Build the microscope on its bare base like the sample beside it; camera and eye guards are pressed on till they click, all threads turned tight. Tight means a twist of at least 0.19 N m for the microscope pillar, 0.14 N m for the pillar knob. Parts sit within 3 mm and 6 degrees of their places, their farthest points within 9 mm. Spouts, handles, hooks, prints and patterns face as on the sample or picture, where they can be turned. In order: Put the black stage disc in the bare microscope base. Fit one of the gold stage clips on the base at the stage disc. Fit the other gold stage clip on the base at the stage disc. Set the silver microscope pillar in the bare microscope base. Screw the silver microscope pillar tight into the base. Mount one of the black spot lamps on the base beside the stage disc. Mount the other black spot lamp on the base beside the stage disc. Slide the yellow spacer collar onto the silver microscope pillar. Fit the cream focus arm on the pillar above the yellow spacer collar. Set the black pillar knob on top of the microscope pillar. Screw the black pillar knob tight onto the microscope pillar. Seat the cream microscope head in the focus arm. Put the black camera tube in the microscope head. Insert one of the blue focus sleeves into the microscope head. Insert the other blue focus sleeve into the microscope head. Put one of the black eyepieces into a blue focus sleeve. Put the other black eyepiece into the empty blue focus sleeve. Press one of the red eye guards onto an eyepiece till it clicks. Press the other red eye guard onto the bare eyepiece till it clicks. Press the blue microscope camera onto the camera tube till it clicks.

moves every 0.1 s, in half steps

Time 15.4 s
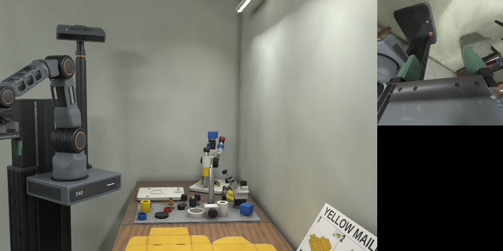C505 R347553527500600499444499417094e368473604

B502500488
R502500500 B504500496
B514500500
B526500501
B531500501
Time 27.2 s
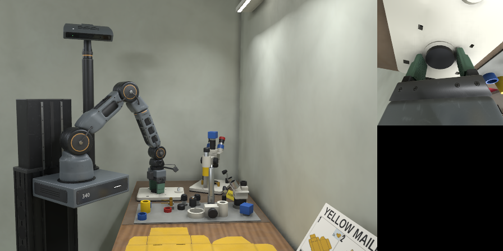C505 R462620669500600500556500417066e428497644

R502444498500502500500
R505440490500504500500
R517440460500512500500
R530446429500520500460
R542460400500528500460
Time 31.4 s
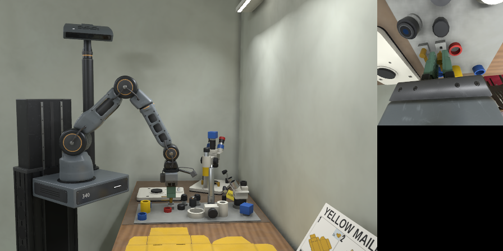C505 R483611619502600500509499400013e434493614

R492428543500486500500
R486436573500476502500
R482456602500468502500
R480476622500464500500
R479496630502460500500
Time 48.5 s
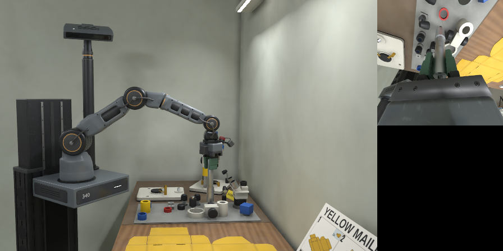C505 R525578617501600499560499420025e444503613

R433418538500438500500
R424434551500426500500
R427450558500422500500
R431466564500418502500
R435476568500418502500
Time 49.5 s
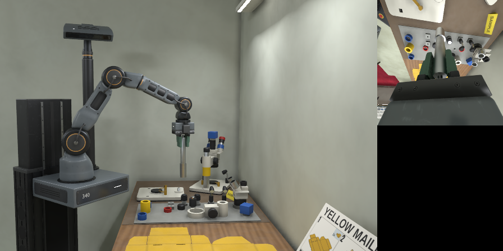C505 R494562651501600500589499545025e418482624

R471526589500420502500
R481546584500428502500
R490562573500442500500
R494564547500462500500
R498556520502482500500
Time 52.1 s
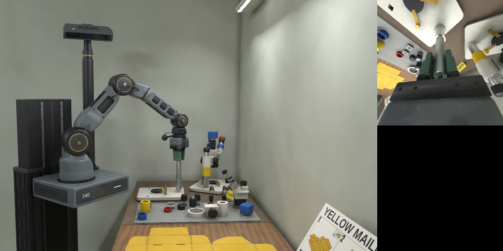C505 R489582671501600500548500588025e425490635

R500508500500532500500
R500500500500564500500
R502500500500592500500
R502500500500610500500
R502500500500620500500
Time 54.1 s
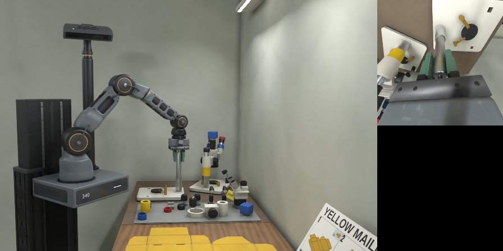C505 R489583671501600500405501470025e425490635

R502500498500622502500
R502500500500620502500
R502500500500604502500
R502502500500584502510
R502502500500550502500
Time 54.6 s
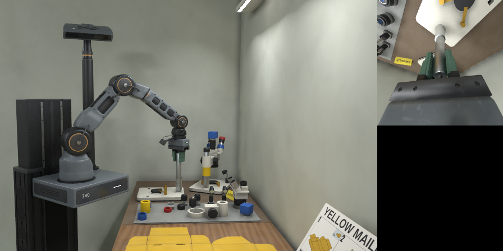C505 R489583671501600500424501565025e425490635

R502502500500520500500
hold
hold
R500500498
R498498498500494502500
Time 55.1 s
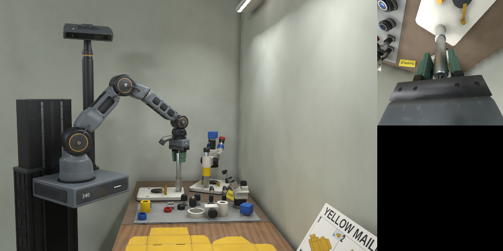C505 R489583671501600500427500568035e425491635

R498500500502468502500
R500500500502438500500
R500500500500410498500
R500498500500392500500
R500500500500384500500
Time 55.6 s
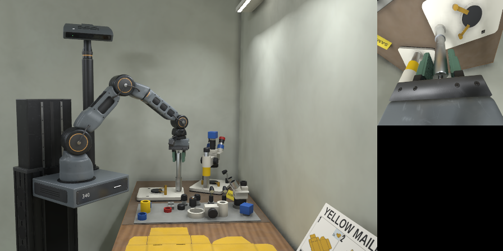C505 R489583671500600500400500503035e425491635

R500500500502382500500
R500500498502382500500
R500498498500382500500
R500500500500382500500
R500500500500382500500
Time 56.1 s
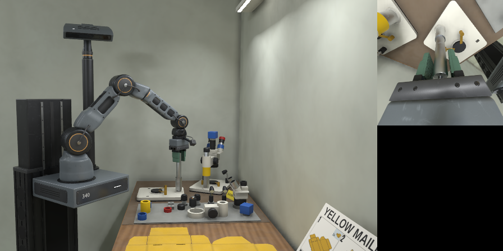C505 R489583671500600500440500420035e425490635

R500500500502382500500
R500498500502380500500
R500498500500382500500
R500500500500382500500
R500500500500382500500
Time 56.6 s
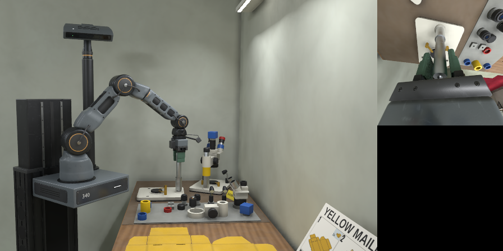C505 R489583671500600500552500414035e425491635

R500500498502382500500
R500500500502382500500
R500500500500382500500
R500500500500382498500
R498498500502382500500
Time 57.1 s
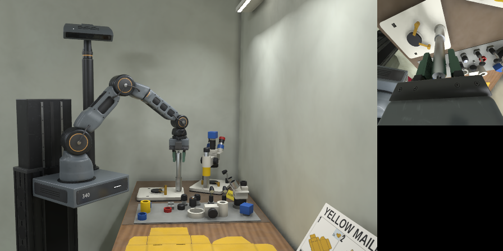C505 R490583671500600500600500493035e425491635

R498498500502382500500
R500500500500382500500
R500500498500380498500
R500500500500384500500
R500500500500398500500
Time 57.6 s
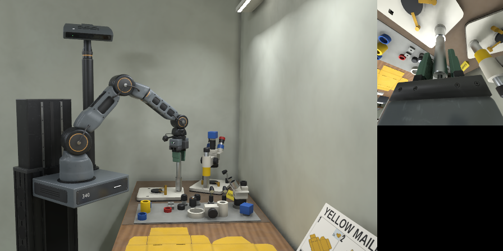C505 R489583671500600500546500589035e425490635

R500500500500418500466
R500500500502452500500
hold
hold
hold
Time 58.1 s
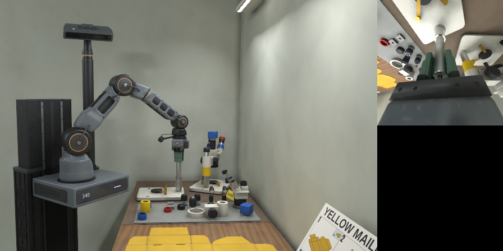C505 R489583671500600501518499598025e425490635

hold
hold
hold
R500500500500530500500
R500500500500564500500
R500500500498594500500
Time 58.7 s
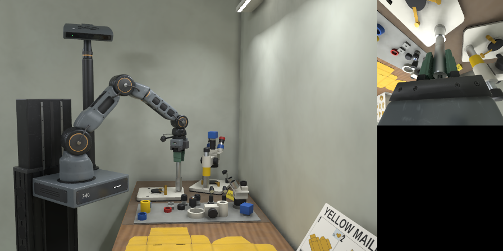C505 R489583671500600501546499589025e425490635

R500502500498608500500
R500502500498616500500
R500502500498618500500
R500502500498618502500
R502502500498618502500
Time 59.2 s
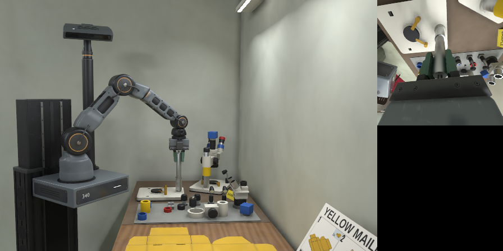C505 R489583671501600501600499503025e425490635

R502502500498618502500
R502502500498618502500
R502502502498618502500
R502502502498618502500
R502502500500618502500
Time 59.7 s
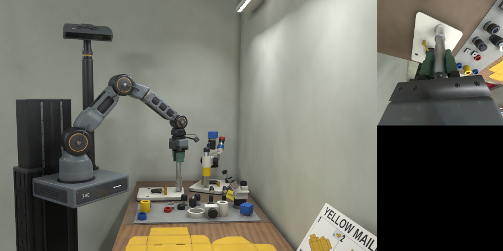C505 R489583671501600500551500414025e425490635

R502502500500620502500
R504502500500618504500
R504502500500618504500
R504502500500618502500
R504502500500620502500
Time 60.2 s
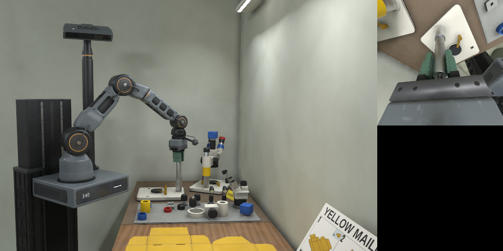C505 R489584671501600500448500414025e425490635

R504502500500620502500
R504502498500618502500
R502502498500618502500
R502502498500618502500
R502502498500618502500
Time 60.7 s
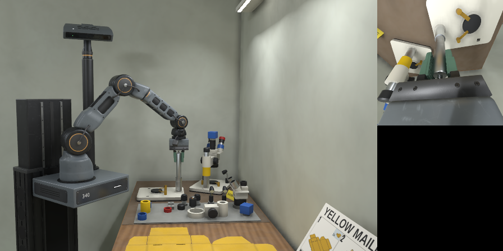C505 R489584671501600500400501504025e425490635

R502502498500616502500
R502502498500602500500
R502502498500582500510
R502502498500548500500
hold
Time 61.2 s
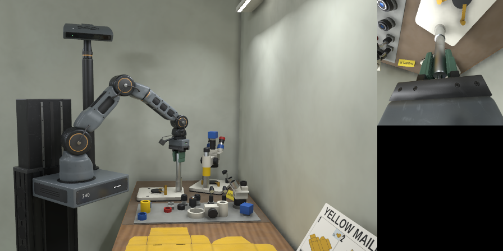C505 R489584671500600500427500568025e426491635

hold
hold
R498500500
R498498500502494500500
R500498500502470500500
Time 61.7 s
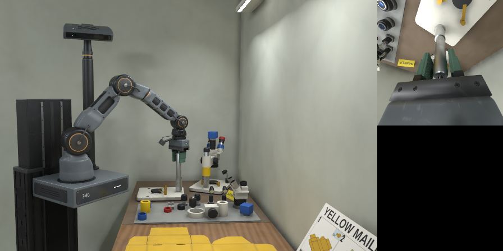C505 R489584671500600501424500565035e425491635

R500500500500438500500
R500500500500410500500
R500500500500392500500
R500498500500384500500
R500500500500382500500
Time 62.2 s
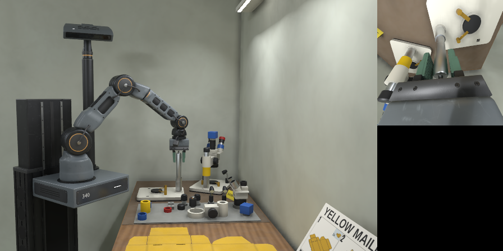C505 R489584671500600500400500493035e426491635

R500500500502380500500
R500500498502382500500
R500498498500384500500
R500500498500382500500
R500500500500380500500
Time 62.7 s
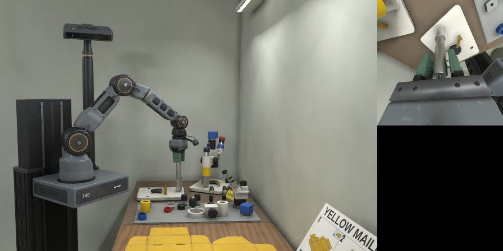C505 R489584671500600500459500409035e425491635

R500500500500382500500
R500498500502382500500
R500500500502382500500
R500500500500382500500
R500500500500382500500
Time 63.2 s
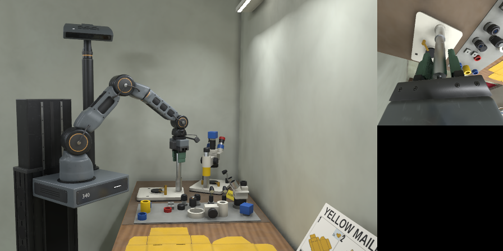C505 R489584671500600500561500420035e425491635

R500500500500382500500
R500500498500382500500
R500500500502382500500
R500498500502382500500
R500498500500382500500
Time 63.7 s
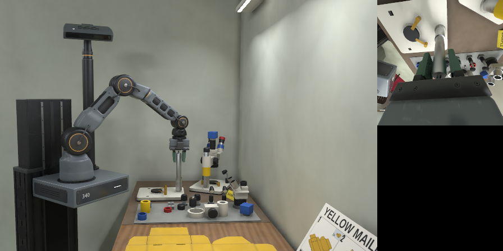C505 R489584671500600501597500526035e426491635

R500500500500382500500
R500500500502382500500
R500500498502384500500
R500498498500398498500
R500500500500418498465
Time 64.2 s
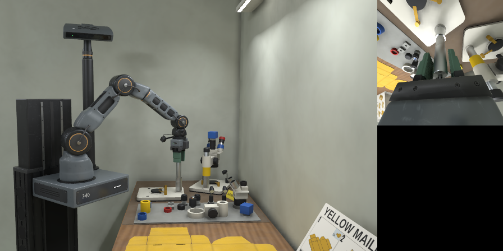C505 R489583671501600500531500595035e426491635

R500500502500452500500
R500500500
hold
hold
R500500500500500500500
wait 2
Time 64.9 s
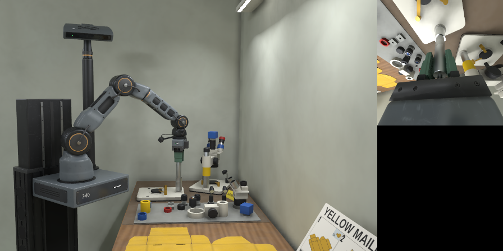C505 R489584671500600500518500598025e426491635

R500500500500532500500
R500500500500564500500
R500502500500592500500
R500502500500608500500
R500502500500618500500
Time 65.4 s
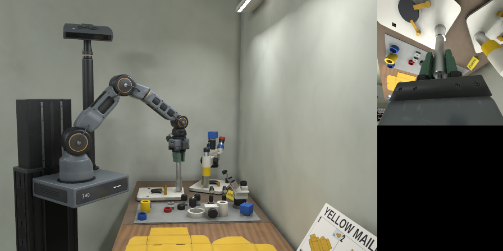C505 R489584671500600500578499563025e426491635

R500502500500618500500
R500502502500618500500
R500502502498618500500
R502502502498618502500
R502502502498618502500
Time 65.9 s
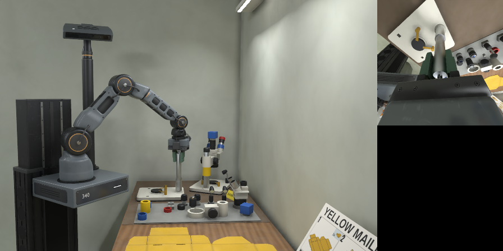C505 R489584671501600501592500462025e425490635

R502502502498618502500
R502502502498620502500
R504502502498618502500
R504502500500618502500
R504502500500618502500
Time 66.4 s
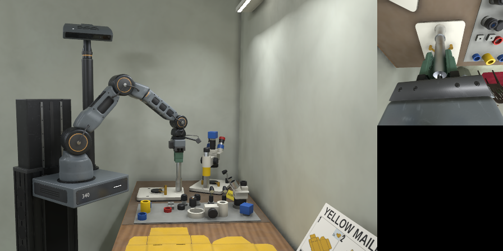C505 R489584671501600500521500402025e425490635

R504502500500618502500
R504502500500618502500
R504502500500618502500
R504502498500618502500
R504502498500620502500
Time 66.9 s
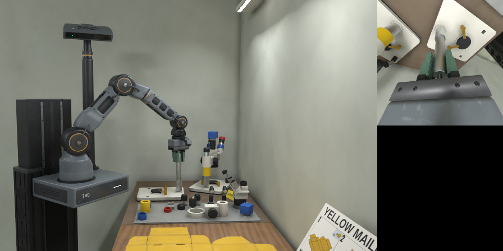C505 R489584671501600500424501435025e425490635

R504502498500618502500
R502502498500618502500
R502502498500618502500
R502502496500616502500
R502502496502602502500
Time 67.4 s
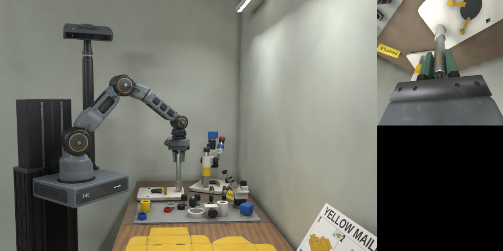C505 R489584671501600500410501544025e425491635

R502502496502582502510
R500502496502548502500
hold
R500500498502504500500
R500500502500496500500
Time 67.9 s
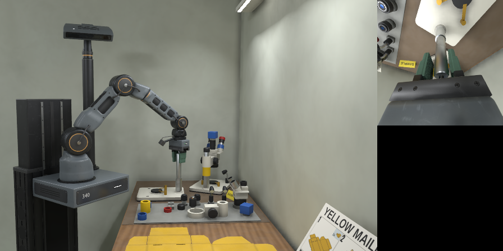C505 R489584671500600500427500569035e426491635

R500500502500468500500
R500500502500436500500
R500498500502408500500
R500498500502392500500
R500500500500384500500
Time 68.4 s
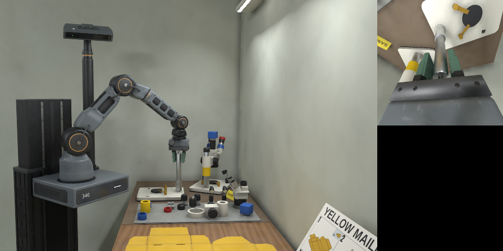C505 R489584671500600501400500504035e426491635

R500500500500382500500
R500500500500382500500
R500500498502382500500
R500500498502382500500
R500500498500382500500
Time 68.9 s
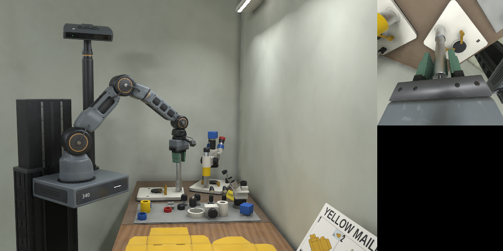C505 R489584671500600501449501414035e426491635

R500500500500380500500
R500500500500380500500
R500498500502382500500
R500498500502384500500
R500500500500382500500
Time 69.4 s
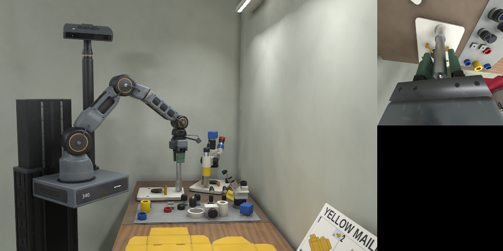C505 R489584671500600501551500414035e426491635

R500500500500382500500
R500500500500382500500
R500500498502382500500
R500500498502382500500
R500498500502382500500
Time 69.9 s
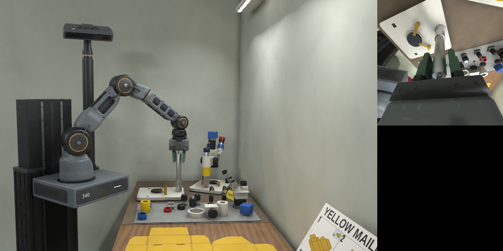C505 R489584671500600501600500493035e426491635

R500498500500380498500
R500500500500382498500
R500500500500382500500
R500500500500384500500
R500500500502398500500
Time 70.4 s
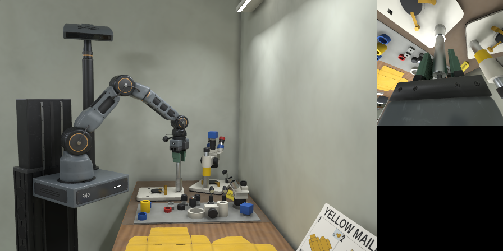C505 R489584671500600500545500589035e426491635

R498500500502418500465
R500500500500454500500
R500500500500484500500
hold
R500498498500500500500
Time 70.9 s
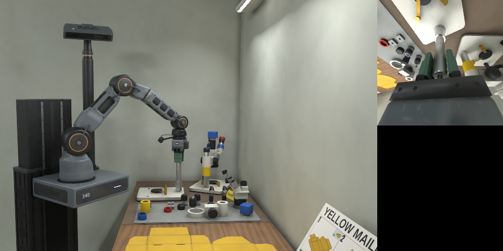C505 R489584671500600501518499598025e426491635

hold
hold
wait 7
R500498500500532500500
R500498500500566500500
R500498500498592500500
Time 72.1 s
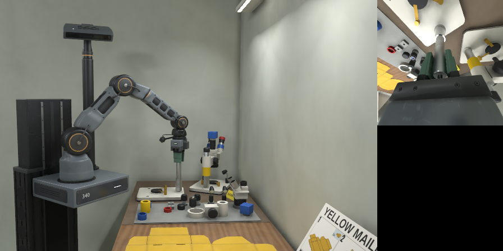C505 R489584671500600501540499592025e426491635

R500500500498608500500
R500500500498616500500
R500500500498618500500
R500500500498618502500
R500500500498618502500
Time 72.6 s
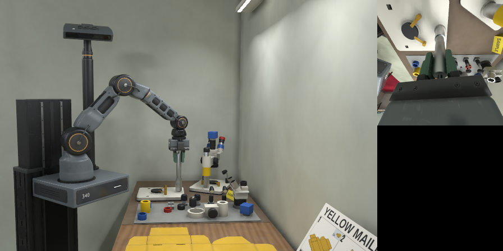C505 R489584671501600501599499514025e425490635

R500500500498618502500
R500500502498618502500
R502500502498618502500
R502500500498618502500
R502500500500618502500
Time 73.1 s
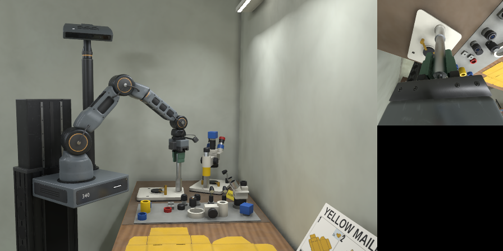C505 R489584671501600500560500420025e425490635

R502500500500620502500
R502500500500618502500
R502500500500618502500
R502500500500618502500
R502500500500618502500
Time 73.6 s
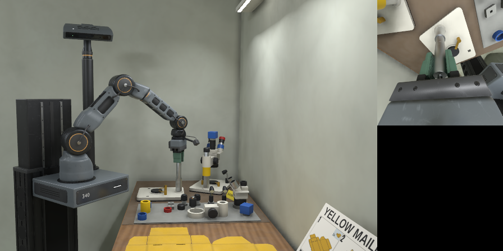C505 R489584671501600500458500409025e425490635

R502500498500618502500
R502500498502620502500
R502500498502620502500
R502500498502618502500
R502500498502618502500
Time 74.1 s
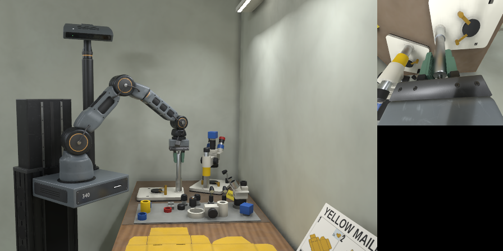C505 R489584671501600500401501483025e426491635

R502500498502616502500
R502500498502602500500
R500500498502582500510
R500500498502548500500
R500500498502518500500
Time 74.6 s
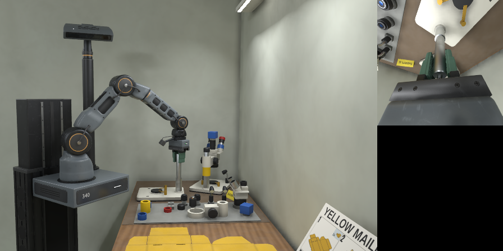C505 R489584671500600500426500567025e426491635

hold
hold
hold
R500500500500494500500
R500498500500468500500
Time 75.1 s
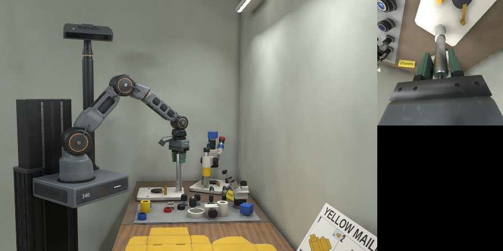C505 R489584671500600501426500567035e426491635

R500498500500438500500
R500500500500410500500
R500500500500392500500
R500500500500384500500
R500500500502382500500
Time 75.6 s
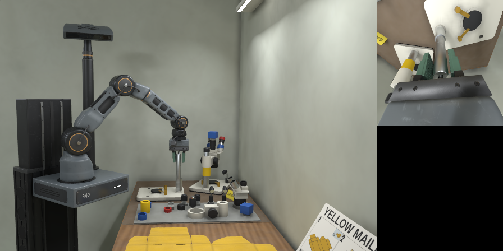C505 R489584671500600500400500493035e426491635

R500500500502382500500
R500500498500382500500
R500498498500382500500
R500498500500382500500
R500500500502382500500
